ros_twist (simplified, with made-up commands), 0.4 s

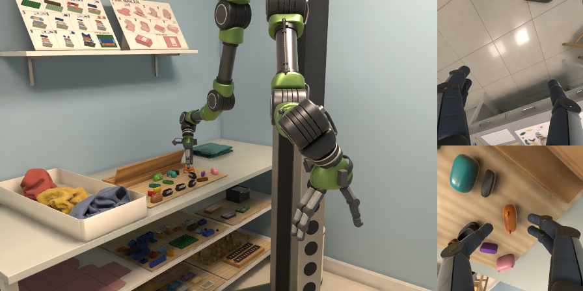R 198 -557 58, 0 0 -100, -33 -94 0, 58, tips 0 -38 145, 12 37 147, -12 37 146. L 253 740 270, 0 0 -100, -100 0 0, 126, tips 0 75 145, 12 -74 147, -12 -74 147. Base. Camera 732 1392 632, -33 -92 -23, -94 34 -1

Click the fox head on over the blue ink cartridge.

right_twist: {linear: {x: 0.000, y: 0.000, z: -0.020}, angular: {x: 0.00, y: 0.00, z: 0.00}}
right_gripper: {position: 0.044}
right_thumb: {thumb_x: 0.000, thumb_y: 0.018, thumb_z: 0.000}
right_index: {index_x: 0.000, index_y: -0.017, index_z: 0.000}
right_middle: {middle_x: 0.000, middle_y: -0.017, middle_z: 0.000}
left_twist: {linear: {x: 0.000, y: 0.000, z: 0.000}, angular: {x: 0.00, y: 0.00, z: 0.00}}
left_gripper: {position: 0.126}
left_thumb: {thumb_x: 0.000, thumb_y: 0.000, thumb_z: 0.000}
left_index: {index_x: 0.000, index_y: 0.000, index_z: 0.000}
left_middle: {middle_x: 0.000, middle_y: 0.000, middle_z: 0.000}
cmd_vel: {linear: {x: 0.000, y: 0.000}, angular: {z: 0.000}}
